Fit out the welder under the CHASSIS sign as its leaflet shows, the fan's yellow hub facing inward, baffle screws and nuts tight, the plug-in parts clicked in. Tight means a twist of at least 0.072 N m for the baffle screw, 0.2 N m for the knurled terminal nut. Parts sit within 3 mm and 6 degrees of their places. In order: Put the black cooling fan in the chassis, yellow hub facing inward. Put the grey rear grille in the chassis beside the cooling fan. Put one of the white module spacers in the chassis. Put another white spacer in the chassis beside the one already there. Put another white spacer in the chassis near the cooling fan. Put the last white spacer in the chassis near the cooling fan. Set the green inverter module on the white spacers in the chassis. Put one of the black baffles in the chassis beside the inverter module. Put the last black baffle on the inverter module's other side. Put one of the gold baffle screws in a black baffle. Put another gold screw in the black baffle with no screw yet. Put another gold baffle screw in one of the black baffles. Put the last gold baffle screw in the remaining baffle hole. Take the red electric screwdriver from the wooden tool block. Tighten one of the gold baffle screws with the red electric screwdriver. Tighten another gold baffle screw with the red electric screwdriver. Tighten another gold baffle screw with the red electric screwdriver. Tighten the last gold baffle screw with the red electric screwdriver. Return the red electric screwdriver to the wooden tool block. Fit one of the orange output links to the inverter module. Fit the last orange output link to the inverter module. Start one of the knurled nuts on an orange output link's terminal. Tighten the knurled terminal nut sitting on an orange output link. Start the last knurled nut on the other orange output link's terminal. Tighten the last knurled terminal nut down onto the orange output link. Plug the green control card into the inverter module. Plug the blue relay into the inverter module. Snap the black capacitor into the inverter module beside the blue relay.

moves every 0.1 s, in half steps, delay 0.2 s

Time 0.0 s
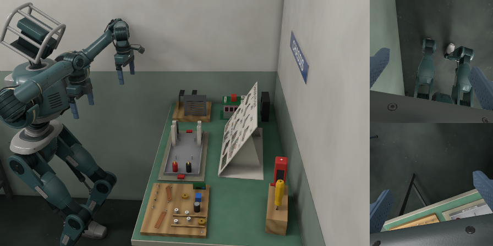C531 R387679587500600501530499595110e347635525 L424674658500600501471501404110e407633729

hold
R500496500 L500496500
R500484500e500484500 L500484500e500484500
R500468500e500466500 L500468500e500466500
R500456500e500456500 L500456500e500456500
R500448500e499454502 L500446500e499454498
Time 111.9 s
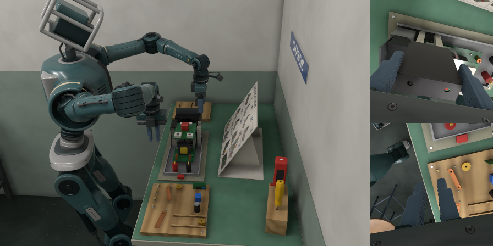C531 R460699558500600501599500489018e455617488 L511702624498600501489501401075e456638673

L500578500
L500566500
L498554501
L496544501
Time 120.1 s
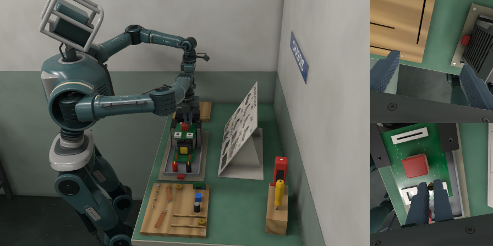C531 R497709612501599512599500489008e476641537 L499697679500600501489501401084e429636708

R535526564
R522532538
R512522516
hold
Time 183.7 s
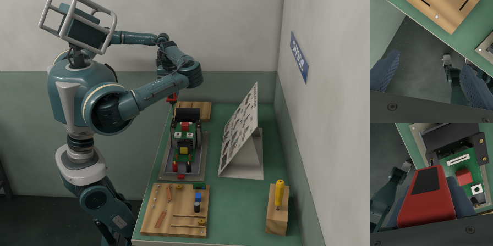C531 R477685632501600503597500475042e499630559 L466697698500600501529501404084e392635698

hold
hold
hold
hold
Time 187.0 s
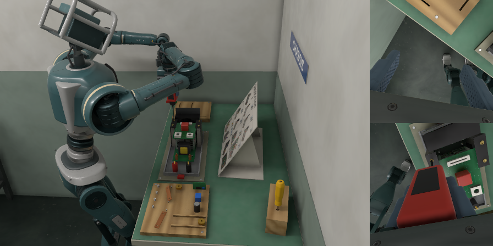C531 R477686632500600503597500478042e499630559 L466697698499600501529501404084e392635698

R498486499
R498476499
R498464499
R500464500
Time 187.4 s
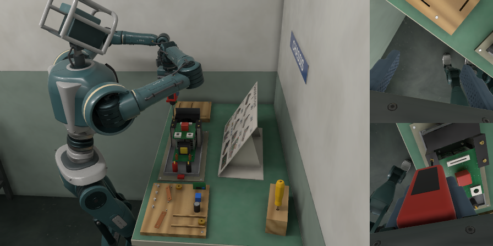C531 R477684632500600503597500478042e499629559 L466697699499600501529501404084e392635698

R500476500
hold
hold
hold
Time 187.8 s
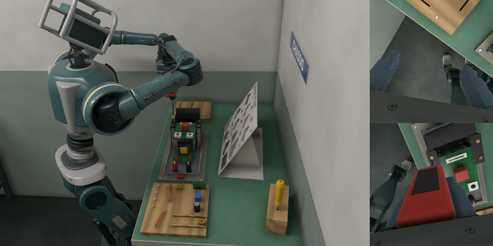C531 R477679632500600503597500478042e499627559 L466697698499600501529501404084e392635698

hold
R496492484
R495486467501502498500
R493480452501504498500
R491482445498504499500
R494500463498502499500
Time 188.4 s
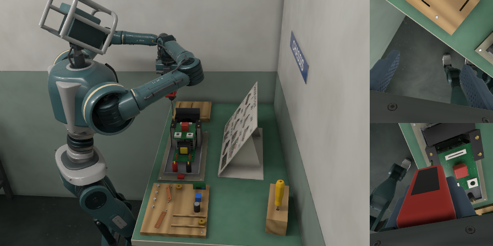C531 R476678628501600503597499477042e501625554 L466697699499600501529501404084e392635698

R499518483
R499516496
hold
hold
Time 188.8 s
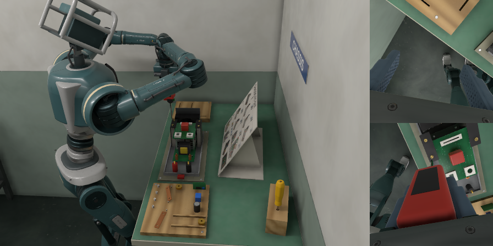C531 R475679621501600502597499475042e502625550 L466697698499600501529501404084e392635698

R501514502
R505528504
R504528501
R502518501502500501500
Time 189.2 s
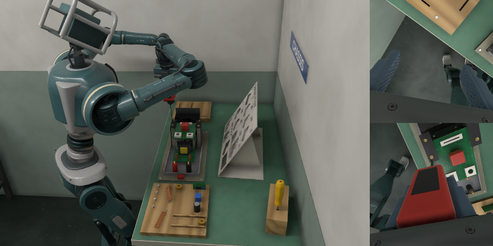C531 R475681621501600502597499476042e503627551 L466697698499600501529501404084e392635698

R500514500
R500514500
R502514501
R502520501e500502500
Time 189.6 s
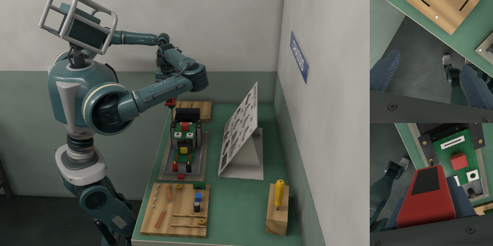C531 R476685621501600503597500476042e503629550 L466697698499600501529501404084e392635698

hold
R502522501
hold
hold
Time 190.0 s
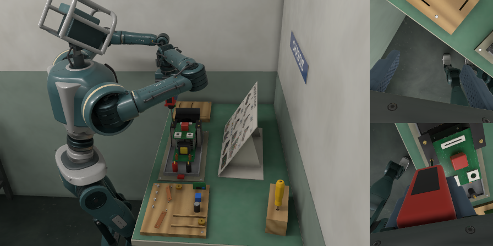C531 R475685621501600503597500476042e503628550 L466697698500600501529501404084e392635698

R502520501
hold
hold
hold
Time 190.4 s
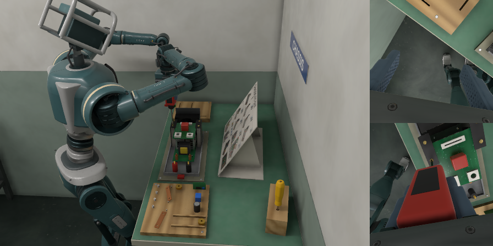C531 R476685621501600503597500476042e503628551 L466697698500600501529501404084e392635698

hold
hold
hold
hold
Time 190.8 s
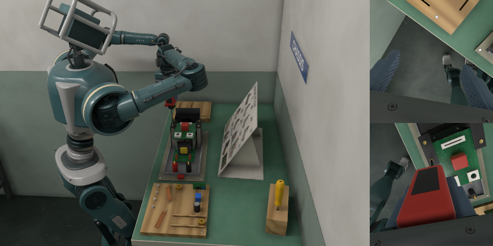C531 R476686621501600503597500476042e503628551 L466697698500600501529501404084e392635698

hold
hold
hold
hold
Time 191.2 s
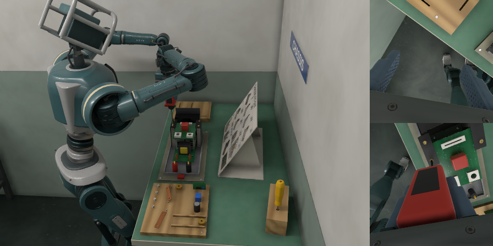C531 R476686621501600503597500476042e503629551 L466697698500600501529501404084e392635698

hold
hold
hold
hold
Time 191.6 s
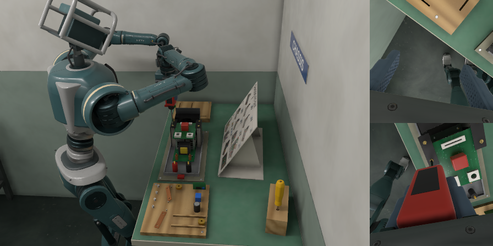C531 R476686621501600503597500476042e503629551 L466697698500600501529501404084e392635698

hold
hold
hold
hold
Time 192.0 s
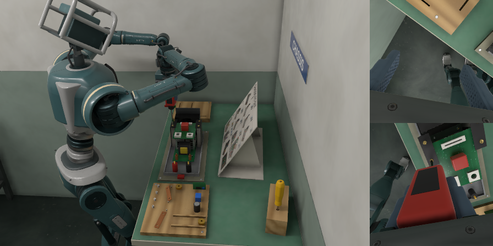C531 R476686621501600503597500476042e503629551 L466697698500600501529501404084e392635698

hold
hold
hold
R502512501500502500500
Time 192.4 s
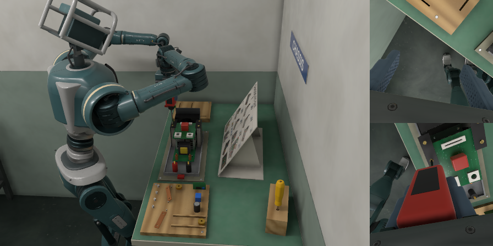C531 R476686621501600503597500476042e503629551 L466697698500600501529501404084e392635698

hold
hold
hold
hold
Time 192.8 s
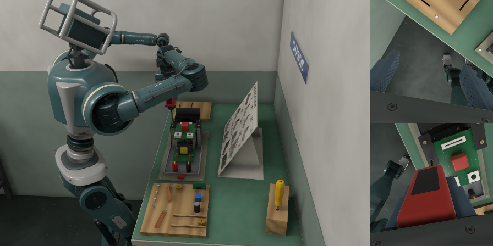C531 R476686621501600503597500477042e503629551 L466697698500600501529501404084e392635698

hold
hold
hold
R502504501500502500500
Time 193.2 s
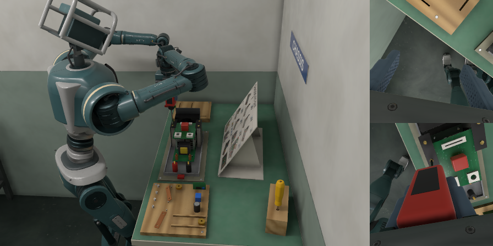C531 R476686621501600503597500477042e503629551 L466697698500600501529501404084e392635698

R502498501500500500500
R500496500
R500492500
R500486500
R500476500
R500460500
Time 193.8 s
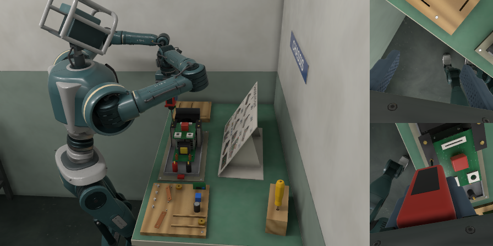C531 R476686622500600502597500478042e503629551 L466697699499600501529501404084e392635698

R499454498
R499476498
hold
R500500500
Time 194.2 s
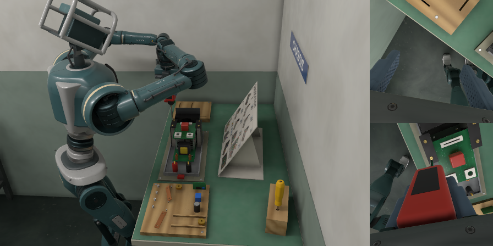C531 R476679621501600503597500477042e502625550 L466697698499600501529501404084e392635698

hold
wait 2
R518492482
R536484461
R555482441
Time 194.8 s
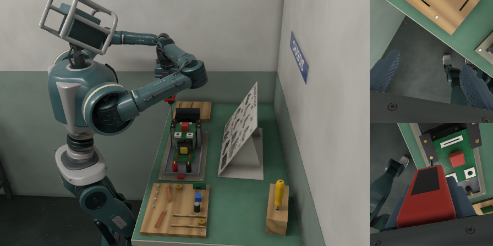C531 R476679621501600503597500477042e503625549 L466697699499600501529501404084e392635698

R567488428
R572498423
R573504421
R572508423
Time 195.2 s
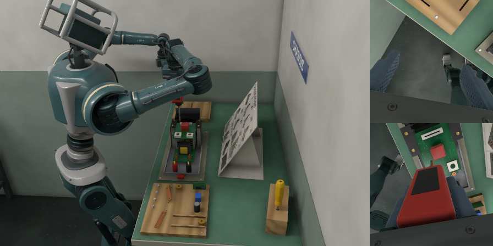C531 R489677608501600503597500477042e507627531 L466697698499600501529501404084e392635698

R575510422501502498500e499512412
R572510423e494514419
R572508425e491514424
R572510425
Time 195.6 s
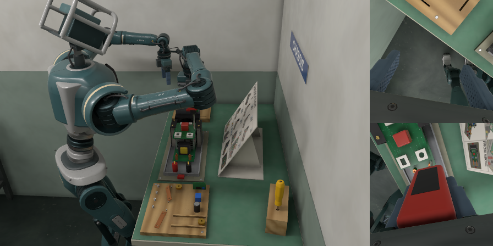C531 R505679591501600503597500477042e507630512 L466697698499600501529501404084e391636698

R573510421
R572510423
R572510423
R572510425500502500500
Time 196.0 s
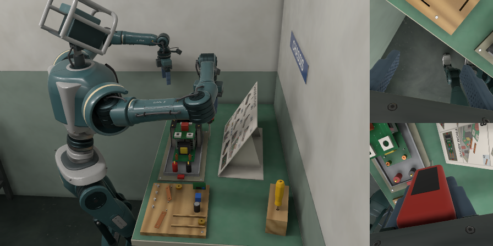C531 R520681574501600503597499477042e504634498 L466697698499600501529501404084e391635698

R572510423
R572508423
R572508423e487504473
R572510423e488502478
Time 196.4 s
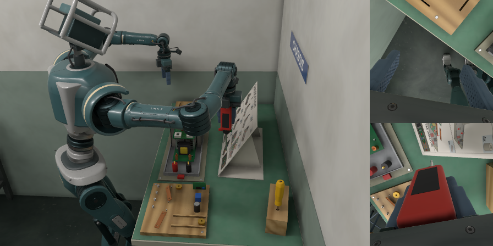C531 R536684558501600504597500476042e500638489 L466697698499600501529501404084e391635698

R572510423e492504485
R569510426e496504493
R572508425501502498500
R572510423
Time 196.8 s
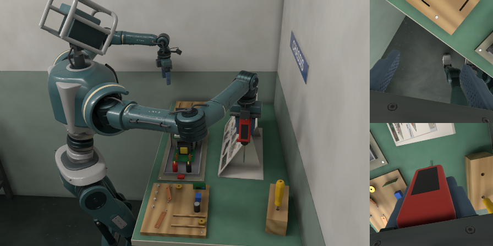C531 R552687541501600503597500476042e499638485 L466697698499600501529501404084e391636698

R572510425
R571510427
R568512430
R547522453
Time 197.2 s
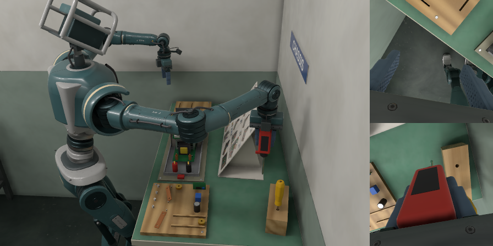C531 R568689524502600504597499475042e501640489 L466697698499600501529501404084e391635698

R526528476
R510520493
hold
hold
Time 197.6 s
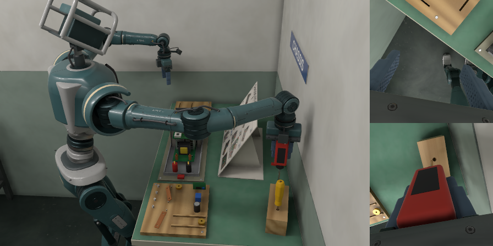C531 R576694514502600503597499475042e503641493 L466697698499600501529501404084e391635698

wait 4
R499496502
hold
hold
hold
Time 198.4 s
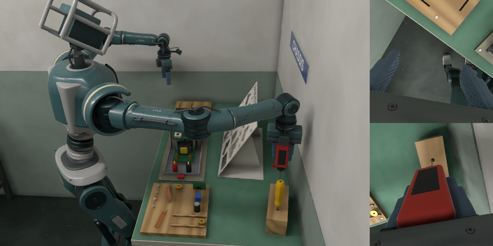C531 R577695514503600503597498475042e503641493 L466697698499600501529501404084e392635698

R499512496500502500500
R500524492
R500526492
R501520496
R501518498
